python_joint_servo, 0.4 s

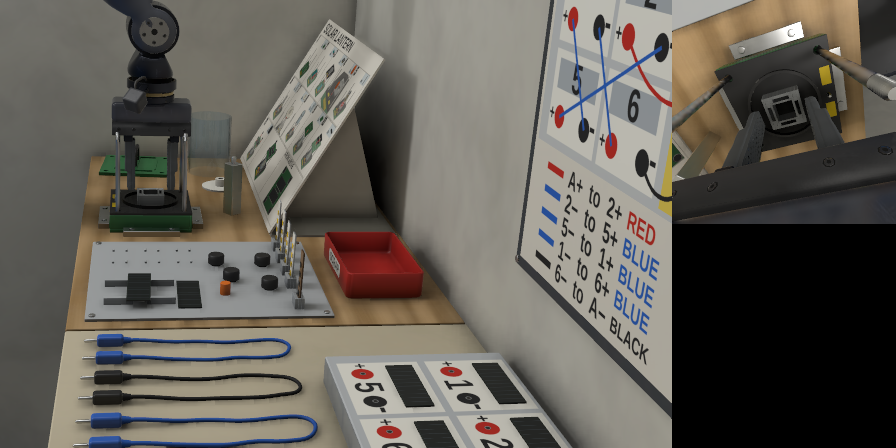R joints -4 40 105 0 35 93, 441 24 861, 0 0 -100, -100 -1 0, 46. Torso joints 520. Base. Camera 425 -1413 1283, 19 93 -31, 98 -18 7
arm.servo_j([-0.064, 0.690, 1.830, -0.004, 0.619, 1.626])
arm.gripper.move(0.046)
torso.move(0.520)
base.move(0.000, 0.000, 0.000)

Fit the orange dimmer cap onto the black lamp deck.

arm.servo_j([-0.018, 0.470, 1.764, -0.003, 0.905, 1.583])
